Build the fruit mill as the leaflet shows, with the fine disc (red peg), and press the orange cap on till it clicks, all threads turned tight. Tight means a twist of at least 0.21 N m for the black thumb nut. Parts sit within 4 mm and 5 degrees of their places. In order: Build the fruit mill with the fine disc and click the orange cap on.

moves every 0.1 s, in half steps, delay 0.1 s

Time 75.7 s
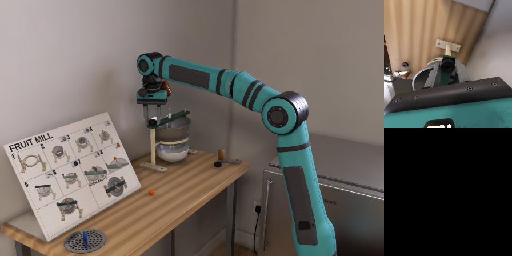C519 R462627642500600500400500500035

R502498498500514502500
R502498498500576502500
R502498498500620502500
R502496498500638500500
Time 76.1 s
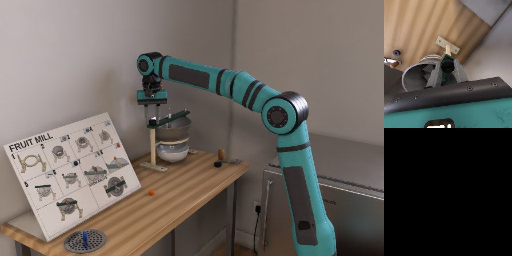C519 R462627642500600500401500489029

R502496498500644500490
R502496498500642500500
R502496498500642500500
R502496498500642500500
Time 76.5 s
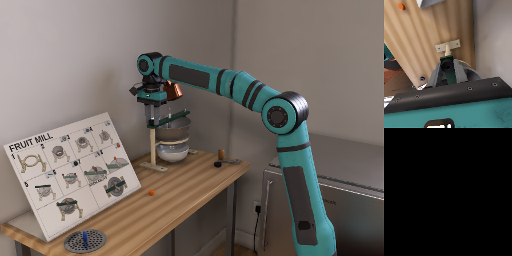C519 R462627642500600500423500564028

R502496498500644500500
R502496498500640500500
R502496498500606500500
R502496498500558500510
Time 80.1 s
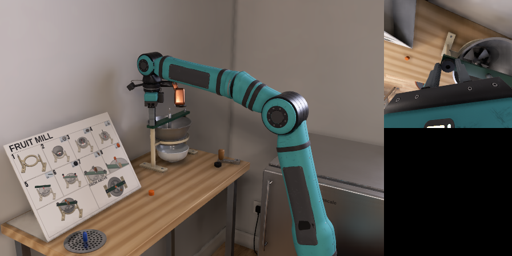C519 R462627642500600500492500600036

R500498498500358500500
R500498498500356500500
R503498496502356500500
R503496496502358500500
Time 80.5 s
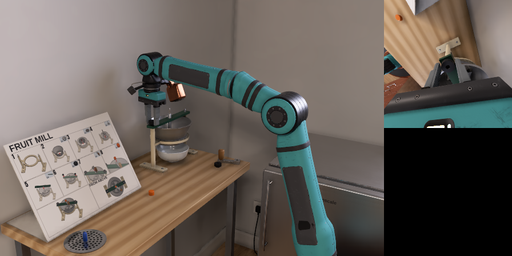C519 R462627642500600500422501563036

R503496496502358500500
R502496498500366500500
R502498498500402500500
R502498498500454502486
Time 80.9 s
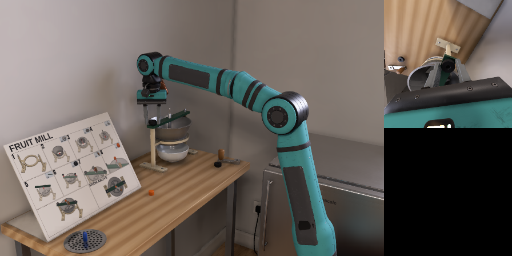C519 R462627642500600500401501488036

R502498498500528502500
R502496498500586502500
R502496498500626500500
R502496498500640500500
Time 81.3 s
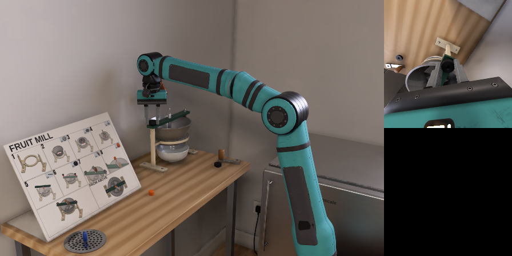C519 R462627642500600500400500502029

R502496498500646500500
R502496498500644500490
R502496498500644500500
R502496498500644500500
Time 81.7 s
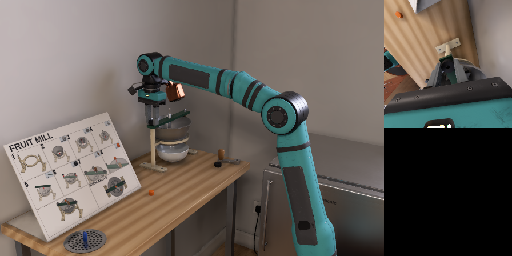C519 R462627642500600500433500574029

R502496498500644500500
R502496498502636500500
R502496498502598500500
R502496498502546500510
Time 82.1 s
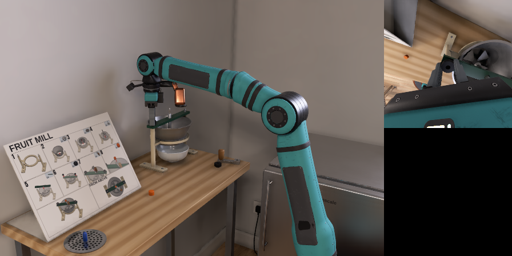C519 R462627642500600500507500600029

R502496498502474500507
R503496496500414500500
R503496496500376500500
R503496496500360500500
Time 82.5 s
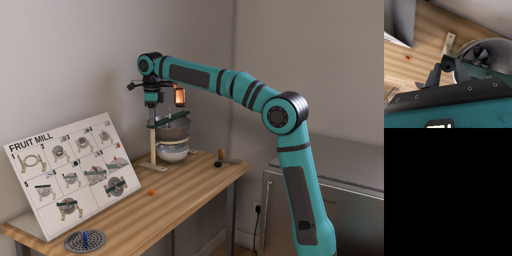C519 R462627642500600500492500600036

R502498498500358500500
R500498498500358500500
R500498498502358500500
R500496498502358500500
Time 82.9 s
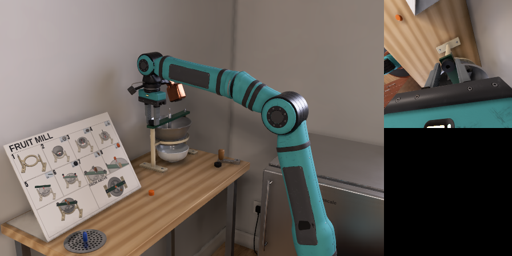C519 R462627642500600500422500563036

R503496496502356500500
R503496496500364500500
R502498498500402500500
R502498498500454500486
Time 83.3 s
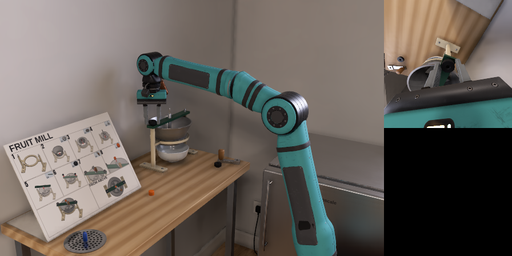C519 R462627642500600500401500488036

R502498498500528500500
R503496496500586502500
R503496496500626502500
R503496496500640500500
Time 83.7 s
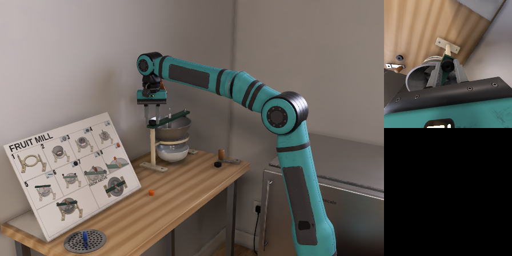C519 R462627642500600500400500502028

R502496498500644500490
R502496498500642500500
R502496498500642500500
R502496498500642500500
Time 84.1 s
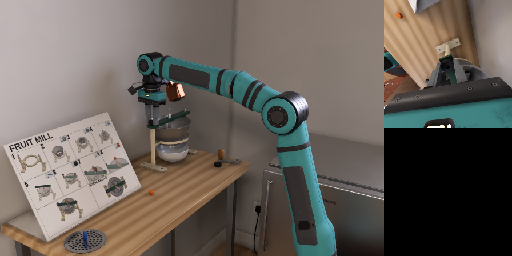C519 R462627642500600500433500575028

R502496498500644500500
R502496498500636500500
R502496498500598500500
R502496498500546500510
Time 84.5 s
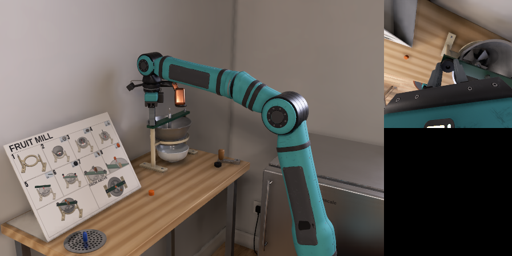C519 R462627642500600500507500600028

R502496498500472500507
R503496496500414500500
R501498496500374500500
R501498496500360500500
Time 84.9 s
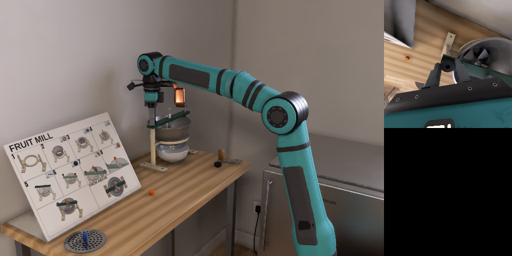C519 R462627642500600500493500600035

R500498498500358500500
R502498498500358500500
R502496498502358500500
R503496496502356500500
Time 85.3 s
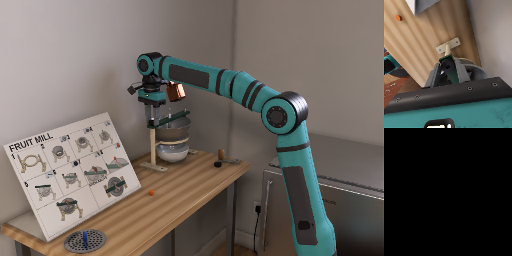C519 R462627642500600500422500563035

R503496496502356500500
R503498496500364500500
R502498498500404500500
R502498498500456500487
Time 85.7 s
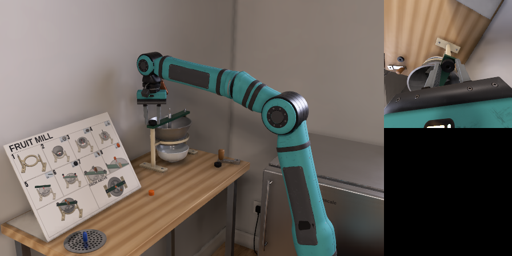C519 R462627642500600500401500488035

R502496498500528502500
R502496498500586502500
R502496498500624502500
R502496498500640500500
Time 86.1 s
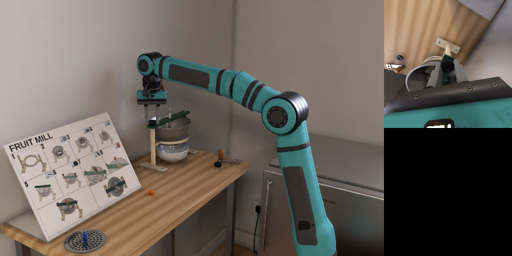C519 R462627642500600500400500502028

R503496496500644500500
R503496496500644500490
R503496496500642500500
R502496498500642500500
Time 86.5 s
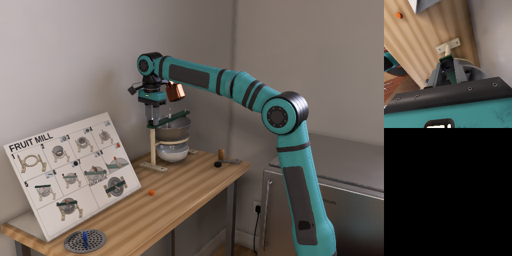C519 R462627642500600500434500575028

R502496498500642500500
R502496498500636500500
R502496498500598500500
hold
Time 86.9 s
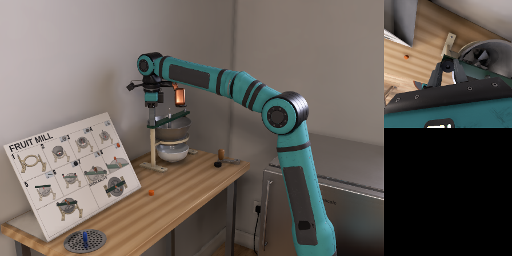C519 R462627642500600500507500600028

R502496498500518500500
hold
hold
hold
R502496498500454500510
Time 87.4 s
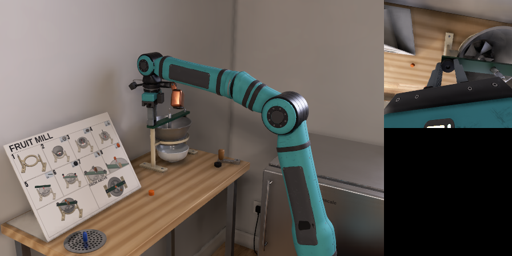C519 R462627642500600500521500598028

R502496498500408500507
R502496498500370500500
R501496496502360500500
R501496496502358500500
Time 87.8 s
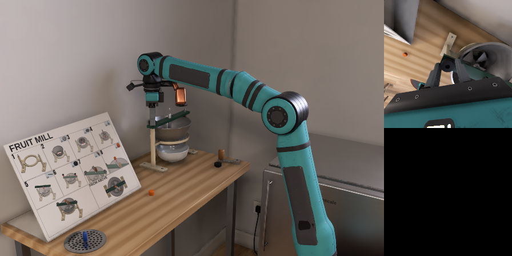C519 R462627642500600500482500598035

R503496496502358500500
R503498496500358500500
R502498498500358500500
R502498498500358500500
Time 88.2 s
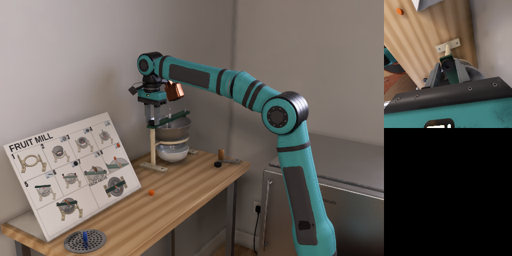C519 R462627642500600500416500555035

R502496498502364500500
R503496496502402500500
R503496496502454500487
R503498496500528500500
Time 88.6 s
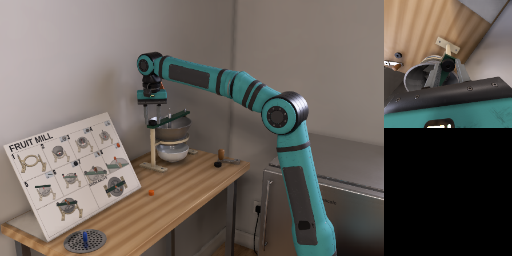C519 R462627642500600500402500481035

R502498498500586502500
R502498498500626502500
R502498498500640500500
R502498498500644500500
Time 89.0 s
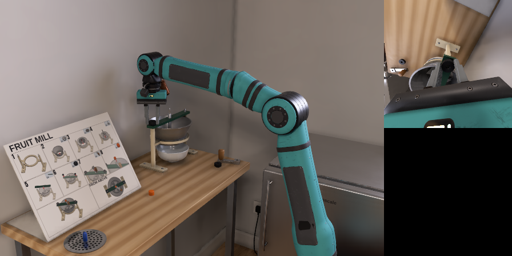C519 R462627642500600500401500511029

R502498498500644500490
R502498498500644500500
R502498498500644500500
R502498498500646500500
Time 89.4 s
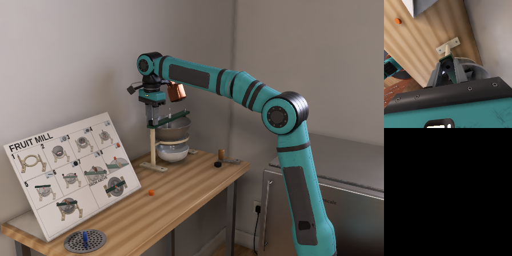C519 R462627642500600500440500580029

R502496498500464500500
hold
hold
hold
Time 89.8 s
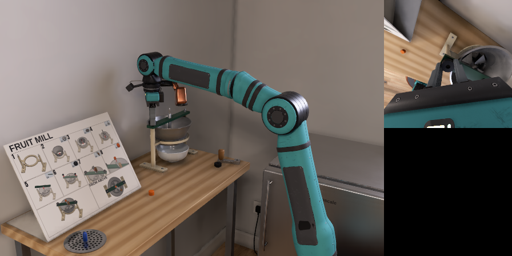C519 R462627642500600500475500597028

hold
R503496496500506500500
R503496494500524500500
R503496494500536500500
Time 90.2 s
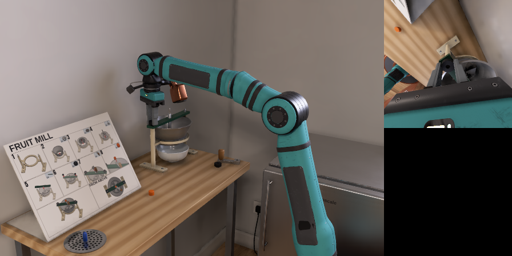C519 R462627642500600500445500583028

R503496494500540500500
R503496494500542500500
R503496494500540500500
R503496496500530500500
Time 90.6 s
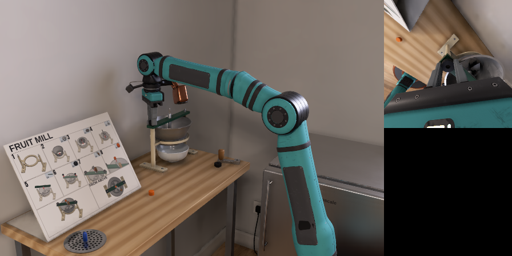C519 R462627642500600500463500593028

hold
hold
hold
hold
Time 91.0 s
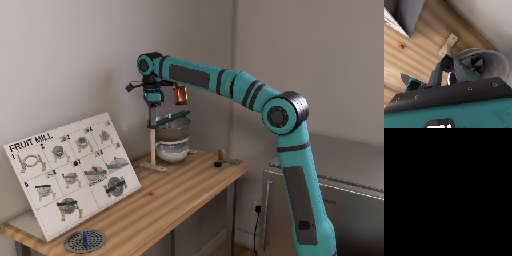C519 R462627642500600500474500597028

R502496498500500500500
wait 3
R503496496500500500517
hold
hold
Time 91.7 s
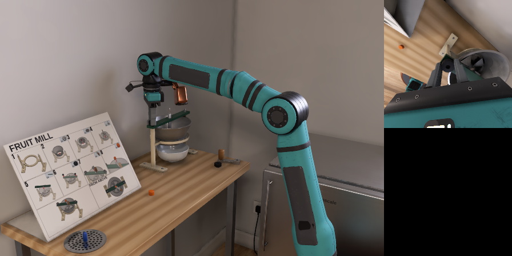C519 R462627642500600500475500597041

R500498498
R500492498
R503476496
R509460495500494500500
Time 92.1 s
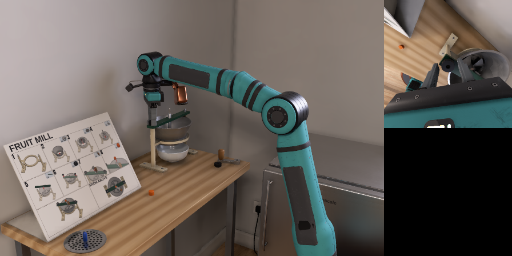C519 R462626642500600500475500597045

R519456495500484500500
R541462496500474500500
R575476497500466500500
R607488497500464500500
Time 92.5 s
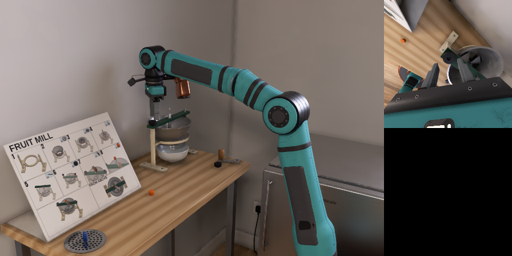C519 R465620641500600500466500594045

R630498496500466500500
R640510496500470500500
R642524496500476500500
R641538500502480500500
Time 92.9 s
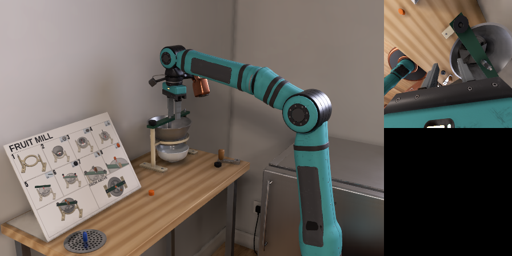C519 R486621641500600500448500586045

R637552503502484500500
R629566504502488498500
R618582507500490498500
R606596509500492498500
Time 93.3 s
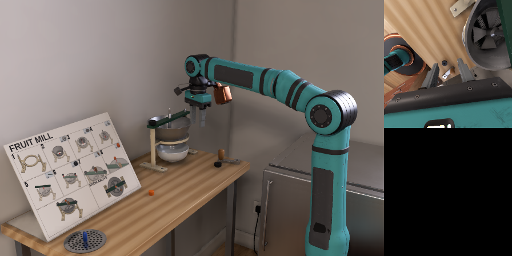C519 R508630642499600500440500580045

R593608513500492500500
R579616513500494500500
R563622513502494498500
R547616509502494498500
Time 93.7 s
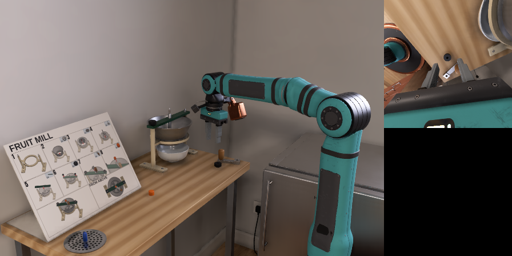C519 R523648645499600499437500578045

R530596504502494498500
R516568500
R506538499
hold
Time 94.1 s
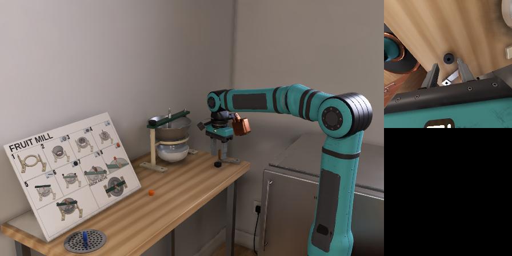C519 R528664646500600500435500576045

hold
hold
R500514500
R500532502
R500546502
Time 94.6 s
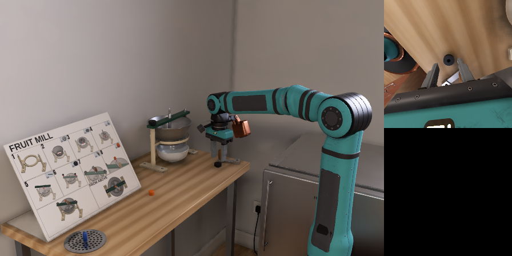C519 R528666646500600500435500576045

R502544500
R502530498
hold
hold
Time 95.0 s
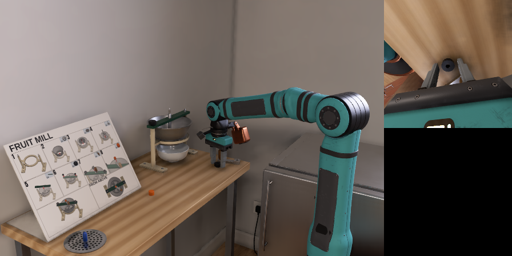C519 R528673647500600500435500576045

hold
R500498498500500500460
R500498498500500500460
R500498498500500500463
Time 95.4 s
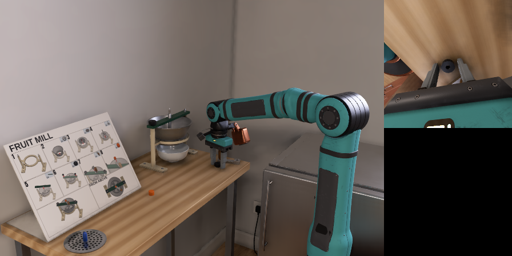C519 R528674647500600500435500576037

hold
R502484498500498500500
R502458498500496500500
R497426506500488502500
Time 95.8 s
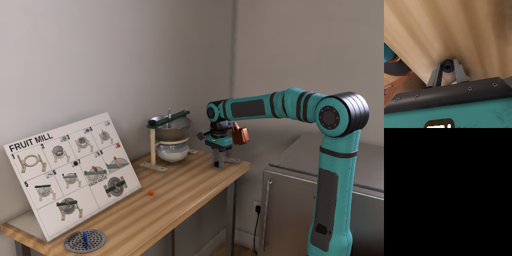C519 R528673647500600500434500576028

R490398517500474502500
R479384531500462500500
R471380546500456500500
R464382557500454500500
